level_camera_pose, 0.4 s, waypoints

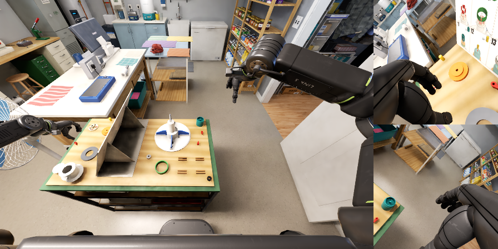R 182 296 431, 0 100 0, 0 0 100, 81, tips 13 -10 103, 18 89 104, 3 89 105, -11 90 102, -24 88 86. L -581 524 393, 0 100 0, -1 0 -100, 37, tips 12 -14 104, 20 -64 105, 5 -64 105, -9 -34 55, -18 -33 50. Base. Head 0 49. Camera 692, 0 75 66, 100 0 0
R546574358500600500500500600081t500500500i500500500m500500500r500500500l500500500 L355631348500600500499500400037t500500500i500500500m500500500r500500500l500500500 B500500500 E500500

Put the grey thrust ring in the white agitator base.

R546598358500600500500500600081 L355659348500600500499500400037t500499500
